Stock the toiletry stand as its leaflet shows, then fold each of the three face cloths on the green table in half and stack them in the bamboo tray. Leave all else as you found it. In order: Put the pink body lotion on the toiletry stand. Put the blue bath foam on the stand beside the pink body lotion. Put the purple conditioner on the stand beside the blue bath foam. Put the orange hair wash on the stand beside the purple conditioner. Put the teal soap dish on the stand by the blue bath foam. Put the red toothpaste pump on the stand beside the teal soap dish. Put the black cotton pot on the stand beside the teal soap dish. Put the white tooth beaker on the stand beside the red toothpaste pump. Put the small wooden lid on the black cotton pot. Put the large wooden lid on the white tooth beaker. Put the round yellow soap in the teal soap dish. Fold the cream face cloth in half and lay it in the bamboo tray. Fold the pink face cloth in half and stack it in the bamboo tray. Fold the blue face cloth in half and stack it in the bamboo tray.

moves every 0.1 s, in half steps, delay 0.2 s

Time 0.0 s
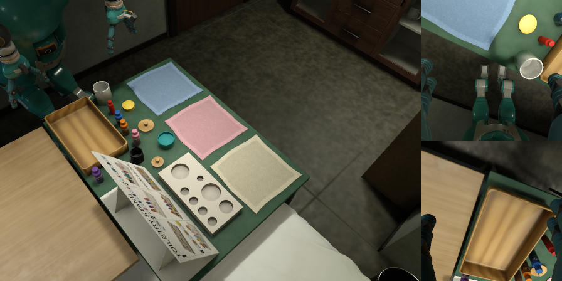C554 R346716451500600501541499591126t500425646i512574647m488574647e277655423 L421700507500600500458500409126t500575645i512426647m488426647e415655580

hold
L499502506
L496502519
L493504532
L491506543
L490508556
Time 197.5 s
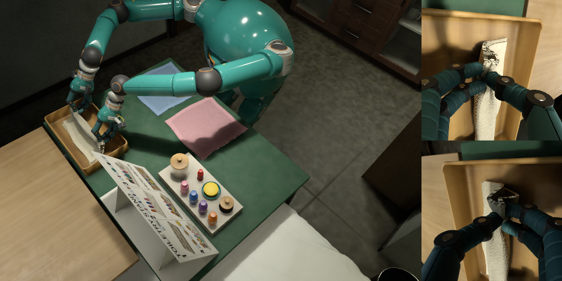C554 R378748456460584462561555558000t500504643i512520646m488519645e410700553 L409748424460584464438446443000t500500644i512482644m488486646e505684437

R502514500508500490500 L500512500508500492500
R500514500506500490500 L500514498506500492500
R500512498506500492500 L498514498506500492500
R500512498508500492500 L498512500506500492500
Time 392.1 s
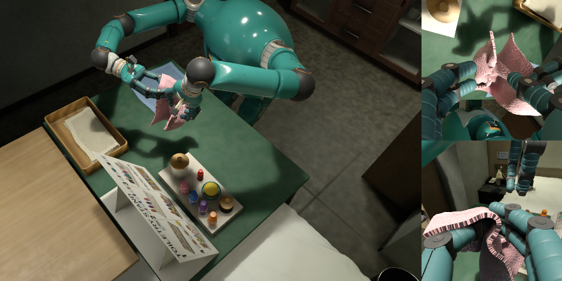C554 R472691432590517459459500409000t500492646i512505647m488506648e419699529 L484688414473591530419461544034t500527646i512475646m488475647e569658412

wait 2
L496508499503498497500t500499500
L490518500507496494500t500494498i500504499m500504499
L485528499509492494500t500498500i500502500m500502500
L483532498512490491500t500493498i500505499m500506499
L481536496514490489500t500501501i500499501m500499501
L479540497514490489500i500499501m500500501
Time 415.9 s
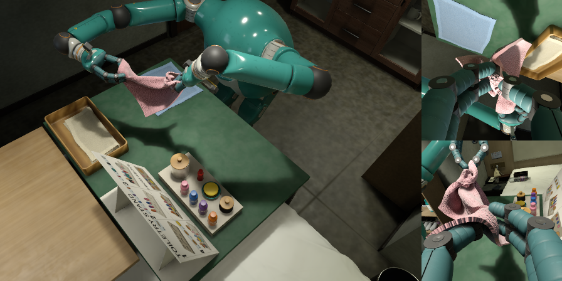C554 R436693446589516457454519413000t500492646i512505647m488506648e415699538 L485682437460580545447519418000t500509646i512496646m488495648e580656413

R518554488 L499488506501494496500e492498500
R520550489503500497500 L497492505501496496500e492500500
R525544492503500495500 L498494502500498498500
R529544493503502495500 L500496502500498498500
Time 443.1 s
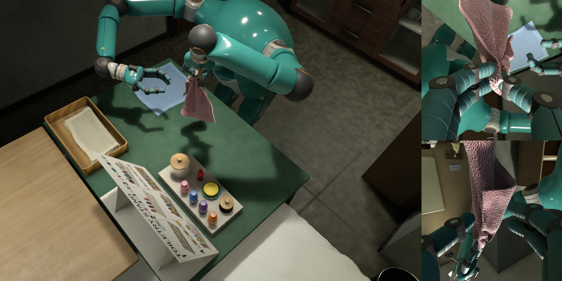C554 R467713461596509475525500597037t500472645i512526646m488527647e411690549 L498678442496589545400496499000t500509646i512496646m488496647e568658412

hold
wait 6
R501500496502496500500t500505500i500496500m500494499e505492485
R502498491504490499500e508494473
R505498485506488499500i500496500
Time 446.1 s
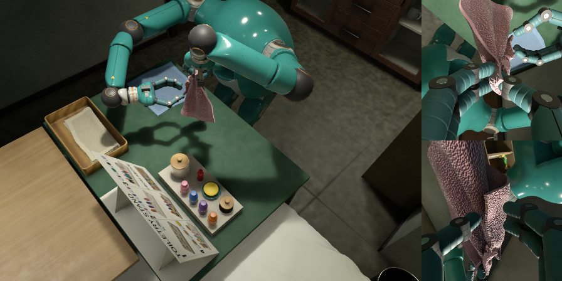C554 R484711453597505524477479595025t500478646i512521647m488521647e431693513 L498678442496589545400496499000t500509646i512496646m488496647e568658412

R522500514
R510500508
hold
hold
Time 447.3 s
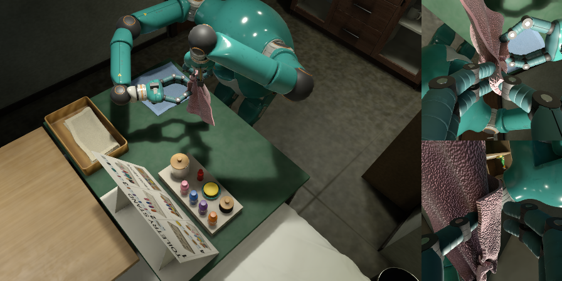C554 R489711456597505525476480595025t500478646i512521647m488521647e429692515 L498678442496589545400496499000t500509646i512496646m488496647e568658412

hold
hold
hold
hold
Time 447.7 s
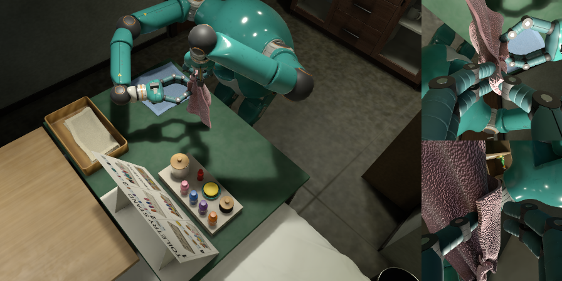C554 R489711456597505525476480595025t500478646i512521647m488521647e429692515 L498678442496589545400496499000t500509646i512496646m488496647e568658412

hold
hold
hold
hold
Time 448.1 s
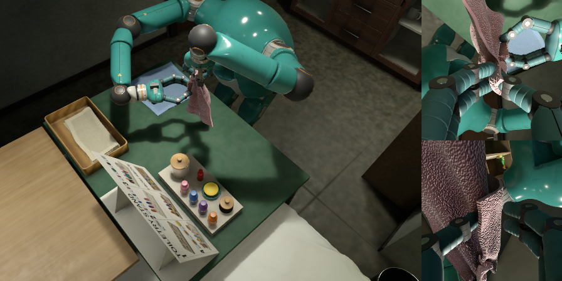C554 R489711456597505525476480595025t500478646i512521647m488521647e429692515 L498678442496589545400496499000t500509646i512496646m488496647e568658412

R502500500
R504500501
R509500504
R510500506
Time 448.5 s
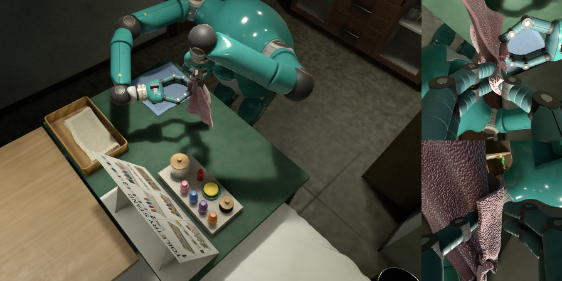C554 R489711456597505525476480595025t500478646i512521647m488521647e429692515 L498678442496589545400496499000t500509646i512496646m488496647e568658412

R508500506
hold
hold
hold
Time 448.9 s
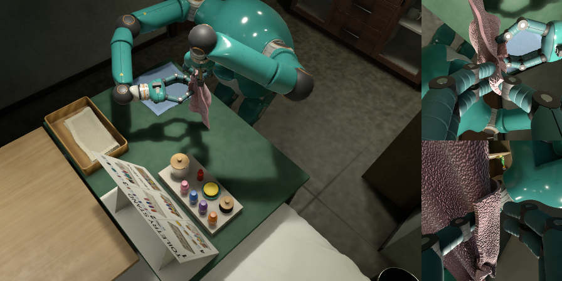C554 R491711458597505525476480595025t500478646i512521647m488521647e428691516 L498678442496589545400496499000t500509646i512496646m488496647e568658412

hold
hold
hold
Rt500505500i500494500m500494500
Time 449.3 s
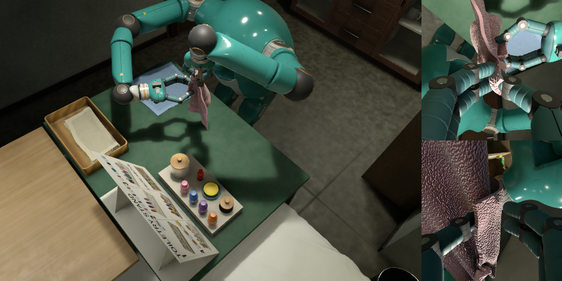C554 R491711458597505525476480595025t500478646i512521647m488521647e428691516 L498678442496589545400496499000t500509646i512496646m488496647e568658412

hold
Rt500505500i500494500m500494500
Rt500505500i500494500m500494500
Rt500505500i500494500m500494500
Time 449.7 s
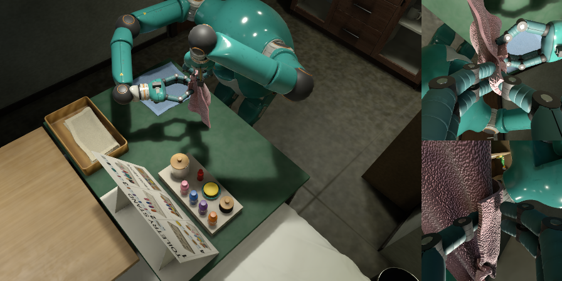C554 R491711458597505525476480595016t500483646i512516647m488516647e428691516 L498678442496589545400496499000t500509646i512496646m488496647e568658412

Rt500505500i500494500m500494500
Rt500505500i500494500m500494500
Rt500505500i500494500m500494500
Rt500506500i500494500m500494500
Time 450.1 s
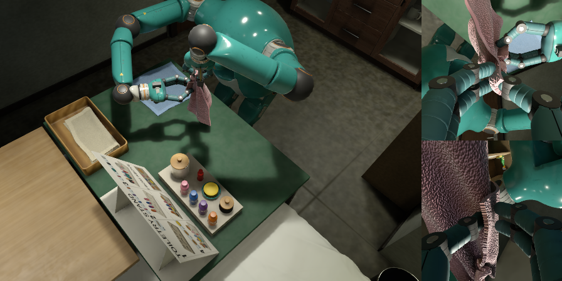C554 R491711458597505525476480595004t500488646i512509647m488509647e428691516 L498678442496589545400496499000t500509646i512496646m488496647e568658412

Rt500506499i500493499m500493499
Rt500507499i500493499m500493499
Rt500506497i500494497m500494497
Rt500515493i500488494m500488494
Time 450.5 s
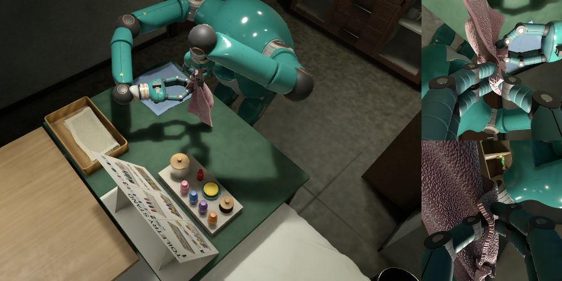C554 R491711458597505525476480595000t500491647i512506648m488506648e428691516 L498678442496589545400496499000t500509646i512496646m488496647e568658412

Rt500523488i500481491m500482491
Rt500525487i500480490m500480490
hold
hold
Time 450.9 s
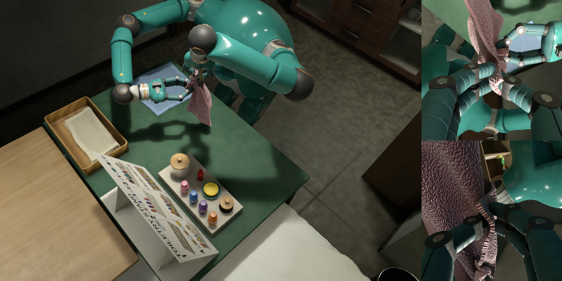C554 R491711458597505525476480595000t500492646i512504648m488505647e428691516 L498678442496589545400496499000t500509646i512496646m488496647e568658412

Rt500523487
hold
hold
hold
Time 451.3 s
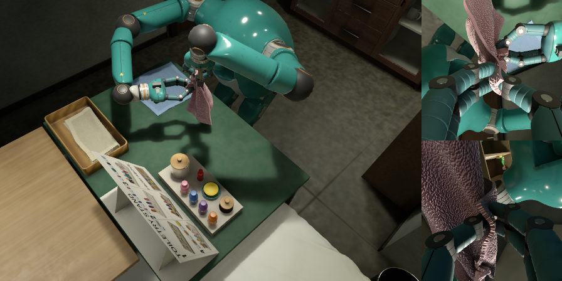C554 R491711458597505525476480595000t500492646i512504648m488505647e428691516 L498678442496589545400496499000t500509646i512496646m488496647e568658412

hold
hold
hold
hold
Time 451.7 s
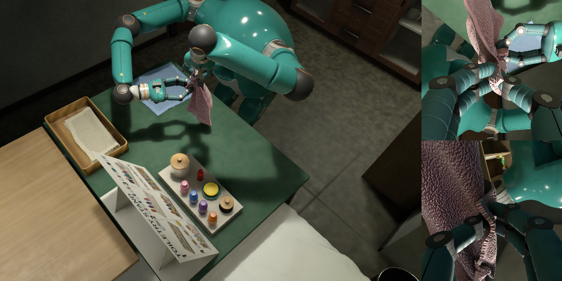C554 R491711458597505525476480595000t500492646i512504648m488505647e428691516 L498678442496589545400496499000t500509646i512496646m488496647e568658412

hold
hold
hold
hold
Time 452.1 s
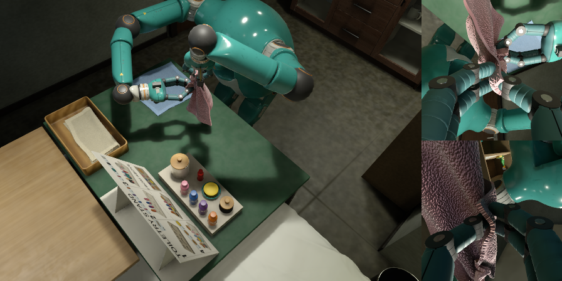C554 R491711458597505525476480595000t500492646i512504648m488505647e428691516 L498678442496589545400496499000t500509646i512496646m488496647e568658412

R498498500500502502500 L500500500500498500500
R497498503499506504500 L498500498500496500500
R491494506496510509500 L496502499500494500500
R485492507494514512500 L496502499498490498500
R481488508495518515500 L494504499498488498500
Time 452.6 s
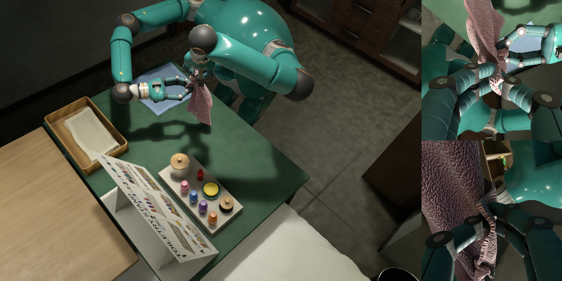C554 R490711458597507522480480596000t500492646i512504648m488505647e426689519 L498678442495589545400496497000t500509646i512496646m488496647e569658412

R480488511496520517500 L494504499498486498500
R478486513494522520500 L491506498498484498500
R476484514495526522500 L491504498498482498500
R473484514495526524500 L489504498498480498500
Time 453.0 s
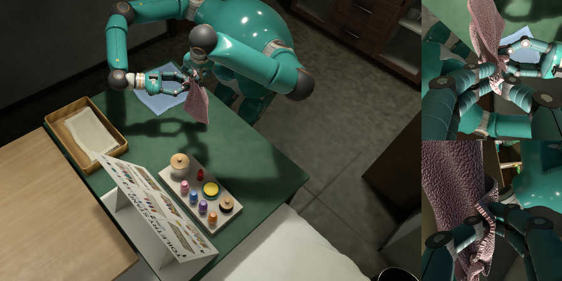C554 R486709460598519509495482598000t500492646i512504647m488504647e420681530 L496679442492590543401497488000t500509646i512496646m488496647e569658412

R473484514495526524500e488446564 L490506500498480498500
R473484514495524524500e494446563 L489506498498482498500
R474482514497524523500 L491506498498482498500
R476482512499522523500 L489506498498482498500
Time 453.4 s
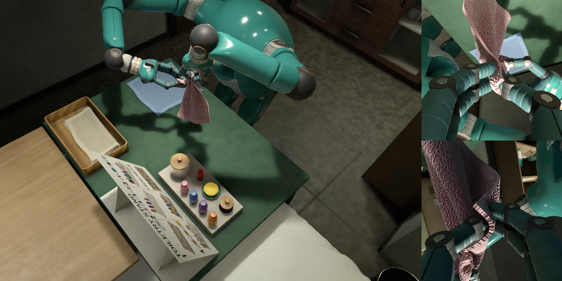C554 R481706462593536489517487598000t500492646i512504647m488504647e417670544 L494681442488591540403498474000t500509646i512497646m488496647e570657412

R476484512501518522500 L489506498497484497500
R476484512505516521500 L487506499497486497500
R476484510507516521500 L485506499498486498500
R475482508507518523500 L485506499496486499500
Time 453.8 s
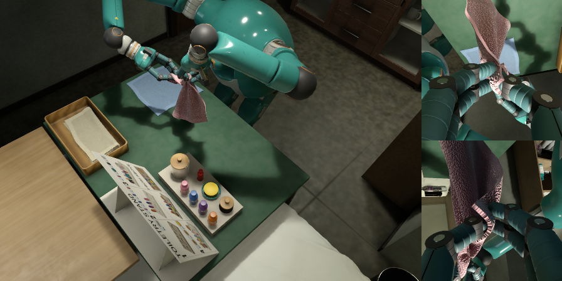C554 R475703464583550476533491594000t500492646i512504647m488504647e418661554 L492682441485592536407500462000t500509646i512497646m488496647e570657412

R475480508510518524500 L485506499495486497500
R475480508513518528500 L484508500495484497500
R475480506513518530500e520464514 L481510498496484499500e491490506
R475480506513518528500e517474511 L482508500496486499500e492488508
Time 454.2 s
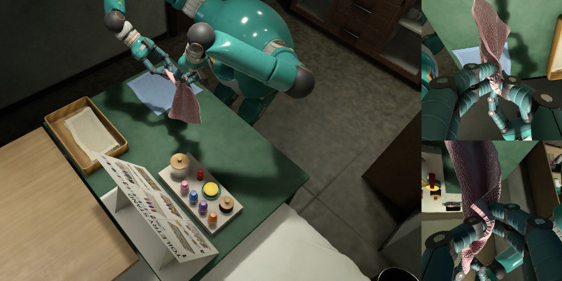C554 R469699466569565469547492588000t500492646i512504647m488504647e422652559 L488683441483593532412500452000t500509646i512497646m488496647e568656413

R473480506513518528500e516476507 L482508500495486497500
R472480504513516528500e515478501 L482508500495486497500
R474480502512514526500e513482495 L481506498496486499500
R476484503514514524500e512486491 L485506497496488499500
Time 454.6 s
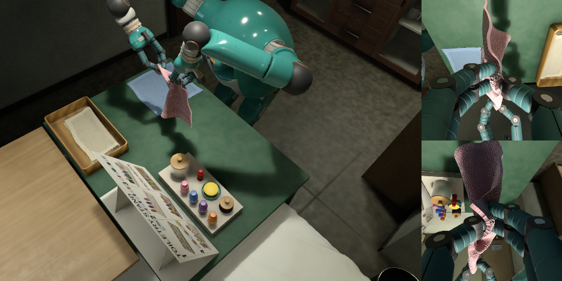C554 R463695467549581468559496581000t500492646i512504647m488504647e426647561 L484685441481595527418500443000t500509646i512497646m488496647e565654414

R478486503513512520500e510490490 L487506497495490497500
R480488502510510518500e508492488 L489506498495494497500
R482492502509508514500e506494488 L491506498497496497500
R484494504509504510500e504496489 L493504495497496497500
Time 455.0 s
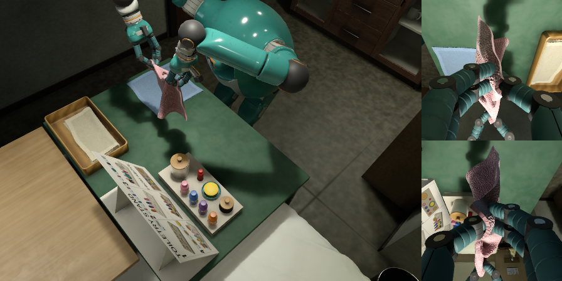C554 R457692468532590472567499574000t500492646i512504647m488504647e428645558 L481687440481596522423499437000t500509646i512497646m488496647e563653415

R484494504508504508500e502500489 L495502495497496497500
R486494503508504508500e502502489 L495502497495498497500
R486496503506502509500e502502489 L495502495
R486496503506502509500e500502490 L497500495497498497500
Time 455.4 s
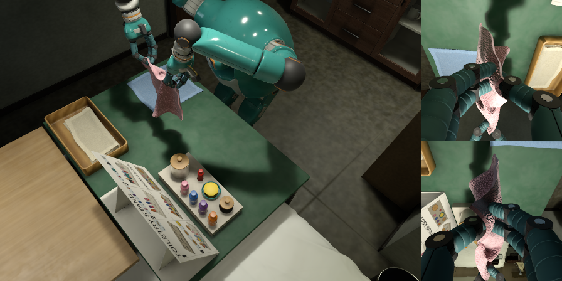C554 R453691469524594477570500572000t500493646i512504647m488504647e428644556 L480687439483597519424499435000t500509646i512497646m488496647e561652416

R486496503508502506500e500502490 L497502495497498497500
R486496503508502506500e500504490 L495502497497498497500
R486498503506502507500e500504490 L497502495497498497500
R488496503505502505500e500504492 L497500495497498497500
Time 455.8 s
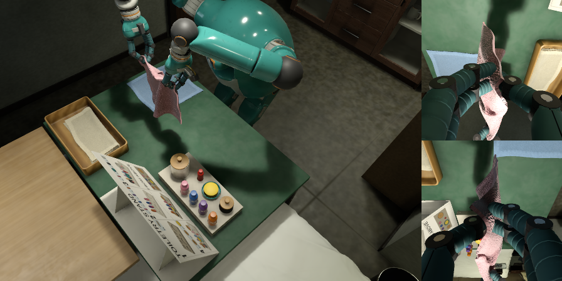C554 R450690469519596481571500571000t500493646i512504647m488504647e428645554 L479688438484597517425499434000t500509646i512497646m488496647e559651417

R488496503505502505500e498506490 L497502495497500497500
R488498503505502505500e496508491 L499502496497500497500
R488498503505502503500e496506493 L499502496
R491498504505502503500e497506495 L499502496498498498500
